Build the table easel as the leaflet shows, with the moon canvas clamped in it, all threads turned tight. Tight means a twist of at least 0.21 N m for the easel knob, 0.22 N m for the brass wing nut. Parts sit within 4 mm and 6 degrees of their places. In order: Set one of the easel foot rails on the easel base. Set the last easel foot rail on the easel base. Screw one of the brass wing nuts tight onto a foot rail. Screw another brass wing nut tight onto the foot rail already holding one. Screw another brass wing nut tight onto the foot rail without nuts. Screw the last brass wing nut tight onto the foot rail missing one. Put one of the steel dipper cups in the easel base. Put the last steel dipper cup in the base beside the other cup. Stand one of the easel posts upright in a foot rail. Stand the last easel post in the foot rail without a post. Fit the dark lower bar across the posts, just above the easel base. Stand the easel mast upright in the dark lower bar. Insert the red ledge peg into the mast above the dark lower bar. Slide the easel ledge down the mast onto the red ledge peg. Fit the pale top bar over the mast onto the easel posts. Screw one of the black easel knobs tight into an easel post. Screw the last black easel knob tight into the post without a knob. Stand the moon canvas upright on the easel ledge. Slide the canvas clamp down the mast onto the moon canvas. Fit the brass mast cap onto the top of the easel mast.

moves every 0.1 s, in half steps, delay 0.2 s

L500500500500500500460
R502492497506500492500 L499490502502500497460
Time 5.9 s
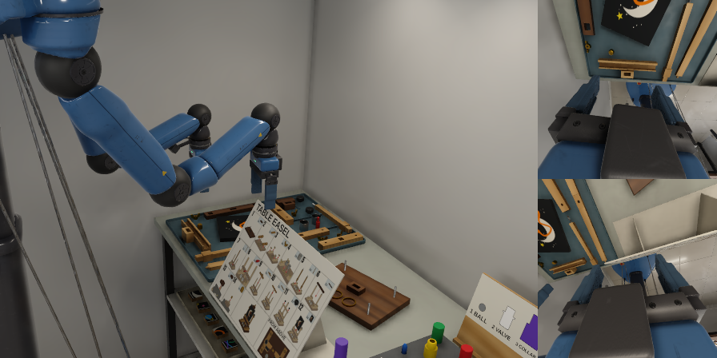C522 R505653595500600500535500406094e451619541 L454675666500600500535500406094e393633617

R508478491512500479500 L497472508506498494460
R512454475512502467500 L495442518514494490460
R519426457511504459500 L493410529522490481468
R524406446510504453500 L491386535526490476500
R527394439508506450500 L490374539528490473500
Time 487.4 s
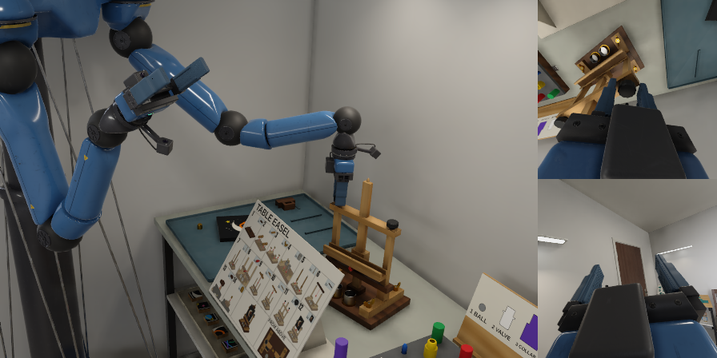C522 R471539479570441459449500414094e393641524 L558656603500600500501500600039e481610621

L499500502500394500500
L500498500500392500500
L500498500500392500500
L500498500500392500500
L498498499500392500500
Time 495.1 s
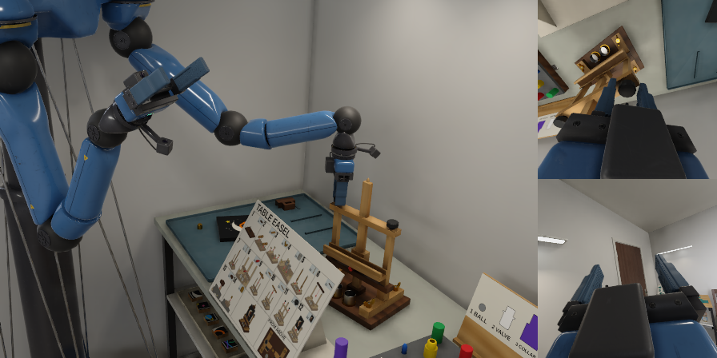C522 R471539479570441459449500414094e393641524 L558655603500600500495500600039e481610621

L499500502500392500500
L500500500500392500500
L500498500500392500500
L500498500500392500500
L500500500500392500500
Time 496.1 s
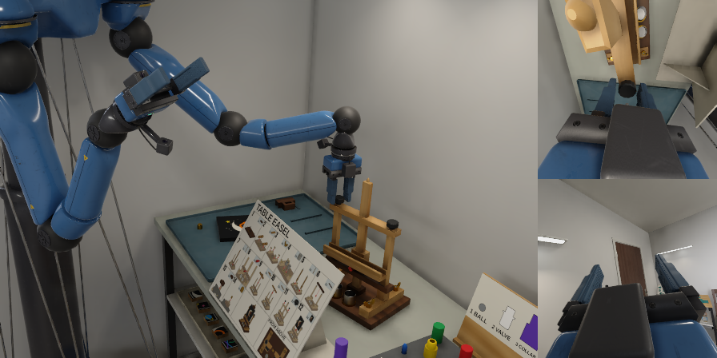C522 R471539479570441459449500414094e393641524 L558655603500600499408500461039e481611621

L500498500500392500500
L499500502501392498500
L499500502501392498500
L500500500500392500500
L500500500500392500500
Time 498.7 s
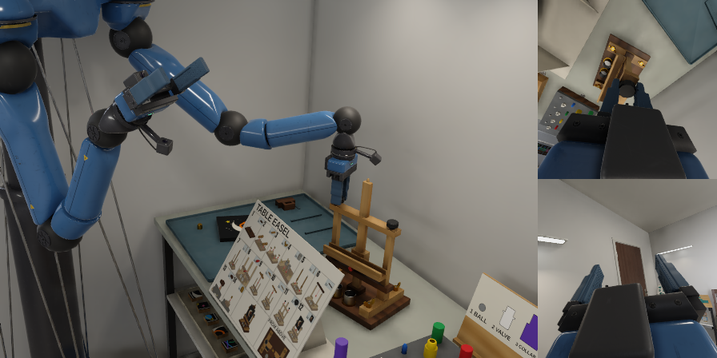C522 R471539479570441459449500414094e393641524 L558656603499600500552500586029e481610621

L500498500500546500500
L500498500500586500500
L500498500500604500500
L500498500500606500500
L500498500500608500500
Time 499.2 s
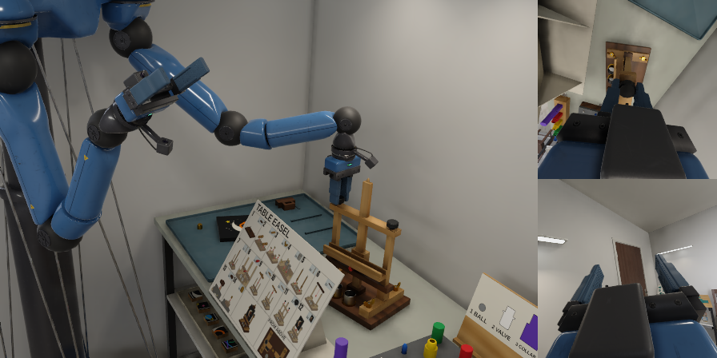C522 R471539479570441459449500414094e393641524 L558656603500600500583500555028e481611621

L500498500500608500500
L499498502499608502500
L497498501499608502500
L497498501499608502500
L498498499499608502500
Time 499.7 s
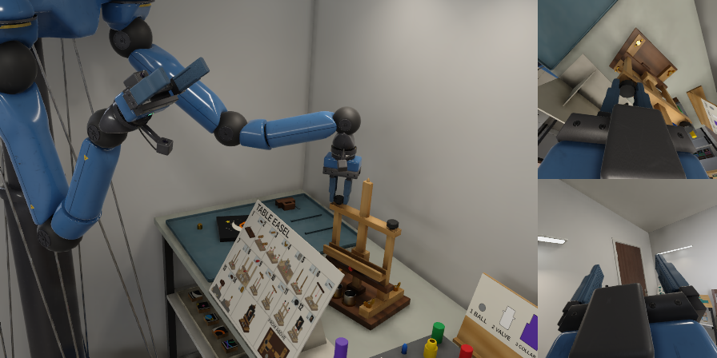C522 R471539479570441459449500414094e393641524 L558656603501600501590500457028e481611621

L498498499499608502500
L498498499499608502500
L499498502499608502500
L499498502502608501500
L498498499502608501500
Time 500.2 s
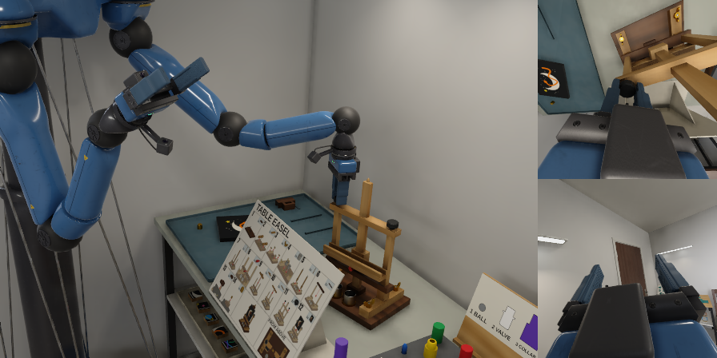C522 R471539479570441459449500414094e393641524 L558656603501600500510500400028e481611621

L498498499502608501500
L497498501499608502500
L499498502499608502500
L498498499502608501500
L498498499502606501500
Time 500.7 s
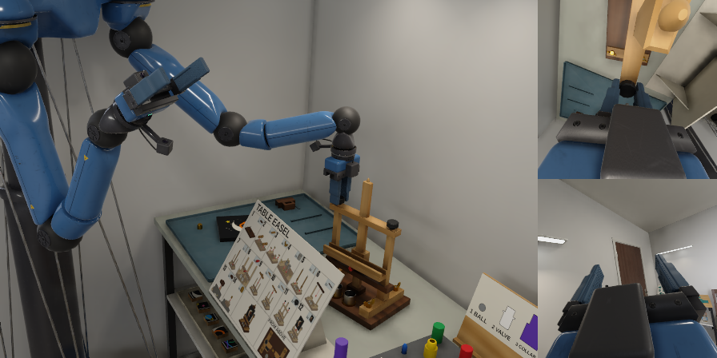C522 R471539479570441459449500414094e393641524 L558656603501600499420500440028e481611621

L497498501499608502500
L499498502499608502500
L497498501502608501500
L497498501502608501500
L497498501501608503500
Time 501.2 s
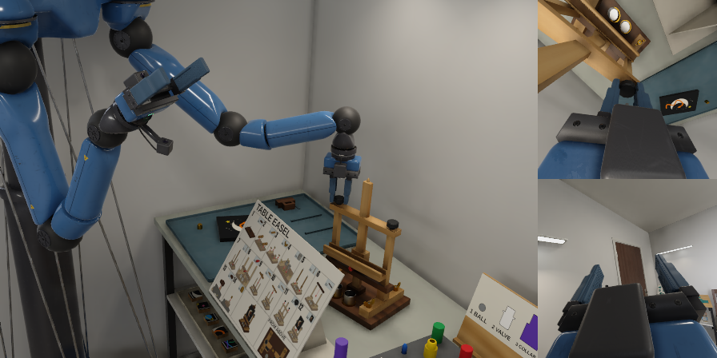C522 R471539479570441459449500414094e393641524 L558656603501600499407501538028e481611621

L499498502501608503500
L499498502502608501500
L497498501500600500500
L497498501500562500500
hold
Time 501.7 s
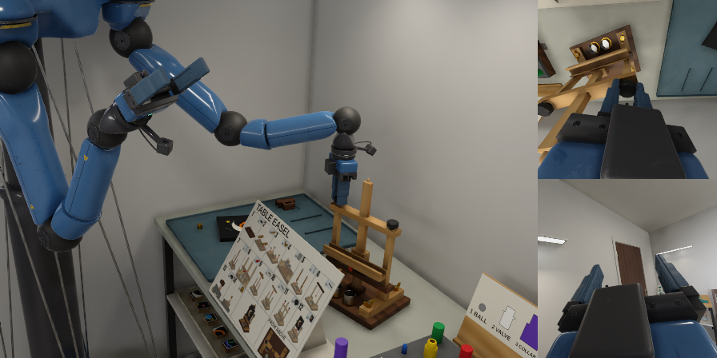C522 R471539479570441459449500414094e393641524 L558656603500600500484500599028e481611621

hold
L500498500502500501500
hold
hold
hold
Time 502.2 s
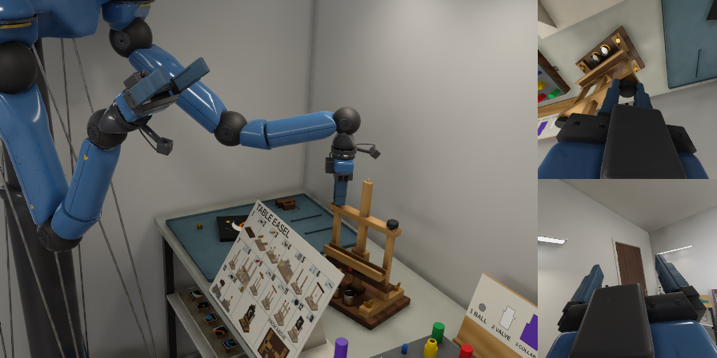C522 R471539479570441459449500414094e393641524 L558656603500600500502500600028e481611621

hold
L496498502
hold
hold
L499496502
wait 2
L497496501502500501511
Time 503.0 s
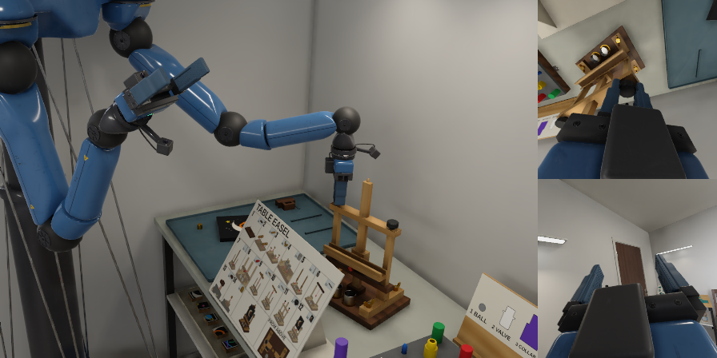C522 R471539479570441459449500414094e393641524 L558656603500600500502500600028e481611621

hold
hold
L499498502
L499500502500476500500
L500500500500432500500
L500500500500402500500
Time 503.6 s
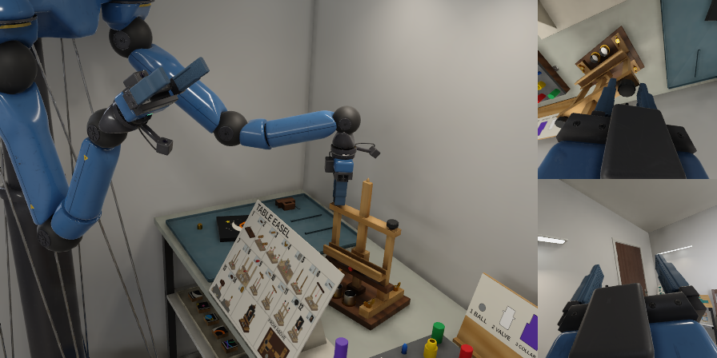C522 R471539479570441459449500414094e393641524 L558655603500600500502500600039e481611621

L500500500500394500500
L498500499500394500500
L498500499500392500500
L500498500500392500500
L499498502500392500500
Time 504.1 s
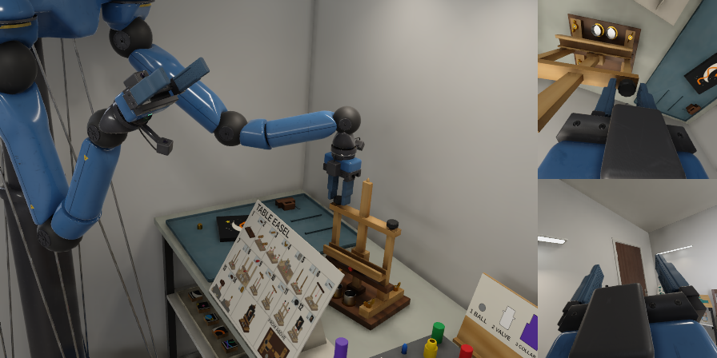C522 R471539479570441459449500414094e393641524 L558655603500600500433500574039e481611621

L500500500500392500500
L500500500500392500500
L500498500500394500500
L500500500500394500500
L498500499500392500500
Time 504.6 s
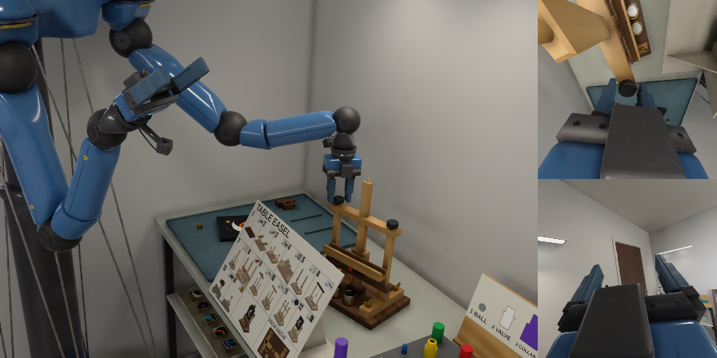C522 R471539479570441459449500414094e393641524 L558655603500600500402500481039e481611621

L497500501500392500500
L499500502500392500500
L500498500500392500500
L500498500500392500500
L500500500500394500500
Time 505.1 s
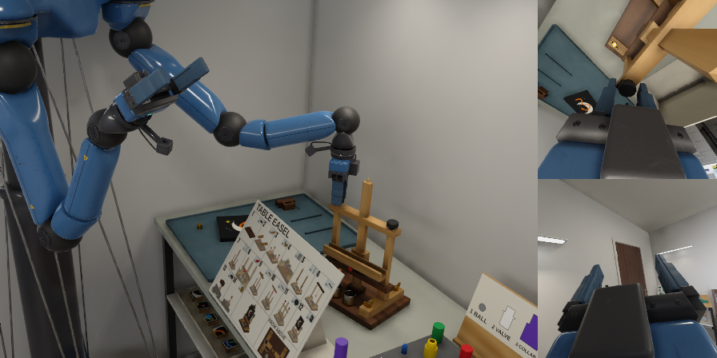C522 R471539479570441459449500414094e393641524 L557656603500600500475500403039e481611621

L500500500500394500500
L500498500500392500500
L500498500500392500500
L499500502500392500500
L499500502500392500500
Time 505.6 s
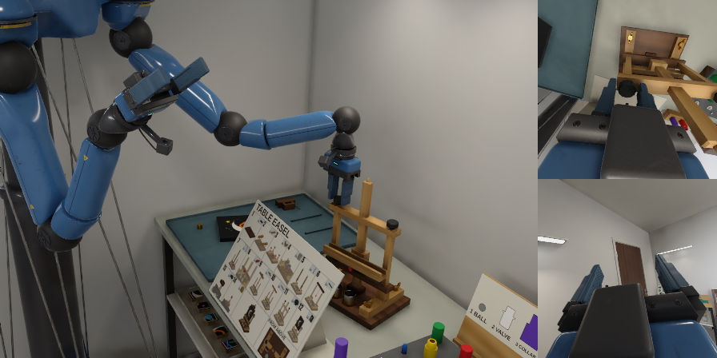C522 R471539479570441459449500414094e393641524 L558655603500600500570500429039e481611621

L500500500500392500500
L500498500500392500500
L498498499500392500500
L498500499500392500500
L500500500500394500500
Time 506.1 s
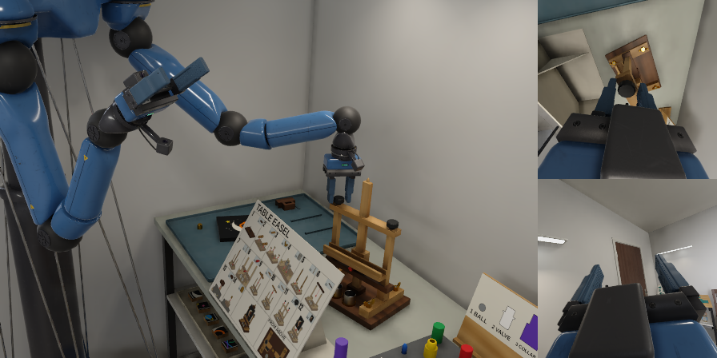C522 R471539479570441459449500414094e393641524 L558655603500600500599500513039e481611621

L500500500500418500500
L500498500500460500500
hold
hold
hold
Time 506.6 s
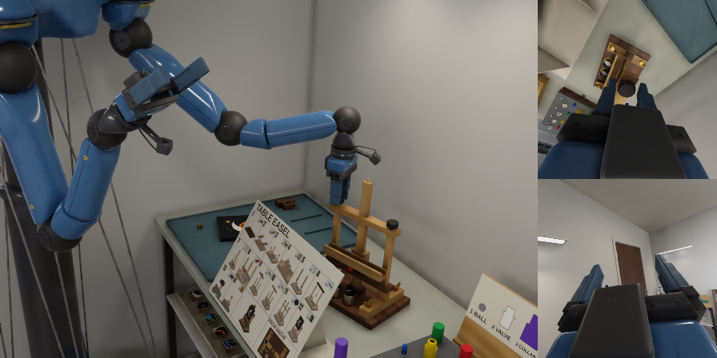C522 R471539479570441459449500414094e393641524 L558655603500600500552501586039e481611621

L499500502501500498461
hold
hold
hold
hold
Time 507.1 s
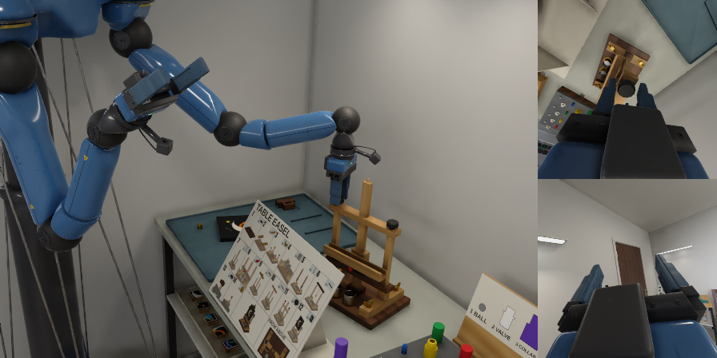C522 R471539479570441459449500414094e393641524 L558655603500600500551500586034e481611621

hold
L500500500499524502500
L500500500499568502500
L498500499500598500500
L498500499500606500500
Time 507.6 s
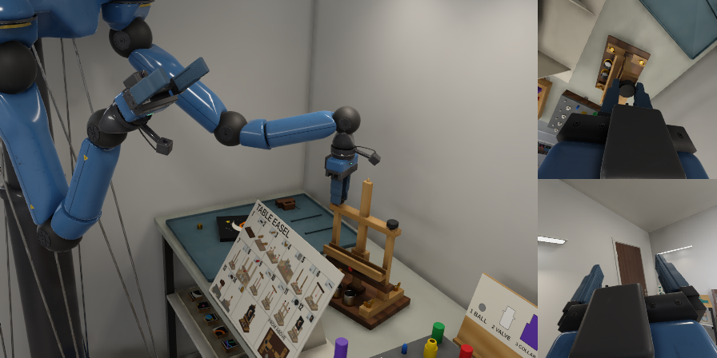C522 R471539479570441459449500414094e393641524 L558655603500600500563500577028e481611621

L498500499501608503500
L500500500501608503500
L497500501499608502500
L497500501499608502500
L497500501501608503500
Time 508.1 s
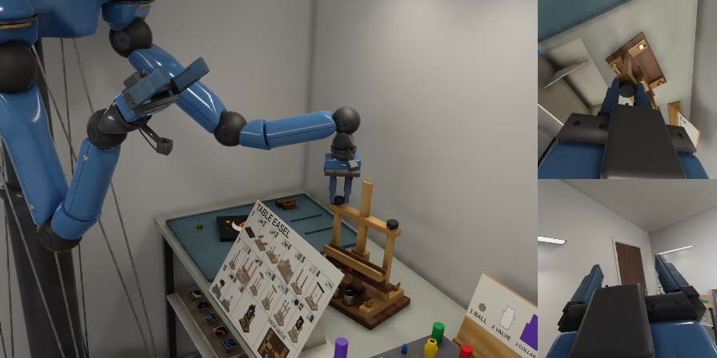C522 R471539479570441459449500414094e393641524 L558655603501600501599499487028e481611621

L497500501501608503500
L499500502501608503500
L499500502501608503500
L499500502501608503500
L497500501502608501500
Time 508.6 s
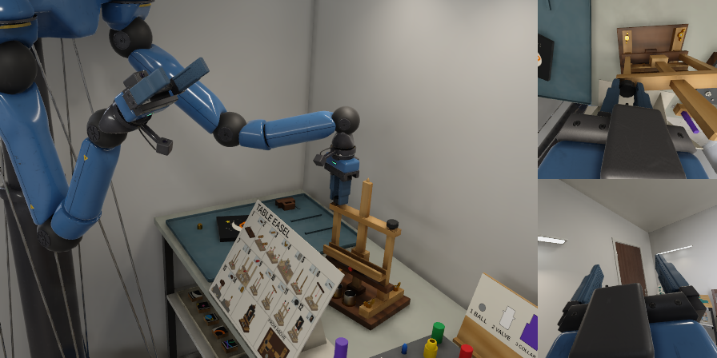C522 R471539479570441459449500414094e393641524 L558655603501600500540499408028e480611621

L497500501502608501500
L497500501502608501500
L499500502500608500500
L499500502499608502500
L500500500501608503500
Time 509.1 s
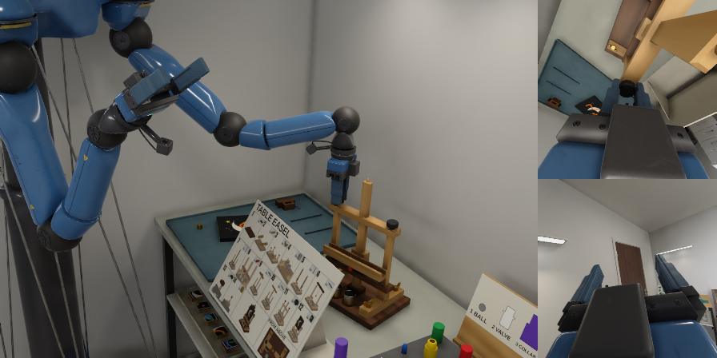C522 R471539479570441459449500414094e393641524 L558656603501600500442500419028e480611621

L498500499502608501500
L497500501500608500500
L497500501499608502500
L499500502501608503500
L499500502501608503500
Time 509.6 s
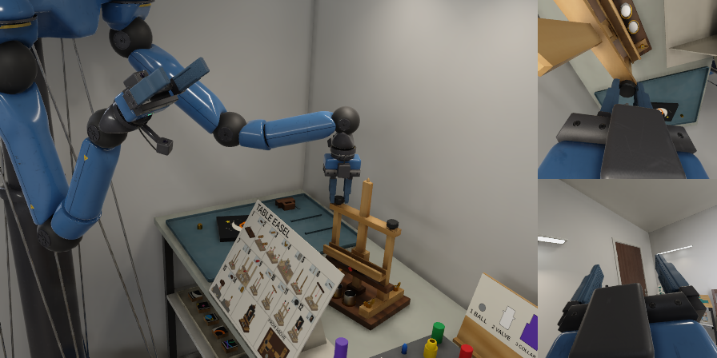C522 R471539479570441459449500414094e393641524 L558656603501600500400501508028e480611621

L497500501501608503500
L497500501501606503500
L500500500502608501500
L500500500500608500500
L499500502500584500500
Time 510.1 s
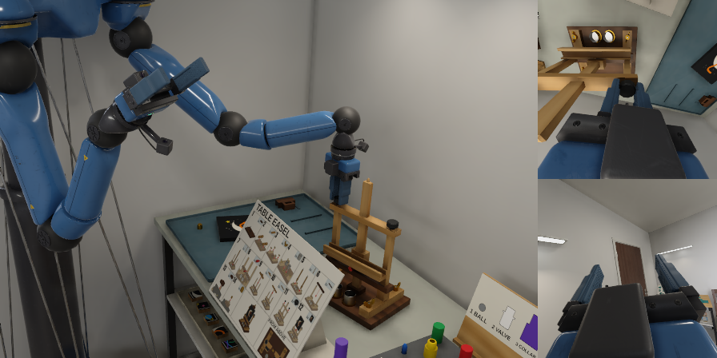C522 R471539479570441459449500414094e393641524 L558656603500600500455500589028e481611621

L499500502500540500500
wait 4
L500502500
hold
hold
L500502500501500503511
